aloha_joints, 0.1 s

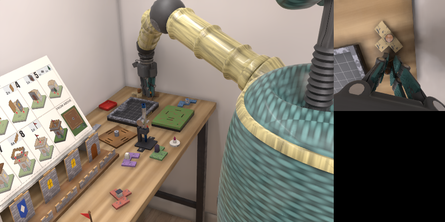R joints 111 20 -38 60 34 -58 -25, 805 -738 851, 0 0 -100, -46 -89 0, 15. Torso joints 617. Base. Camera 43 556 1574, 40 -78 -49, -90 -44 -3
[1.943, 0.342, -0.658, 1.051, 0.592, -1.010, -0.430, 0.13, 0.617, 0.000, 0.000, 0.000]

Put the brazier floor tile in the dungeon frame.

[1.950, 0.339, -0.660, 1.055, 0.589, -1.013, -0.429, 0.09, 0.617, 0.000, 0.000, 0.000]
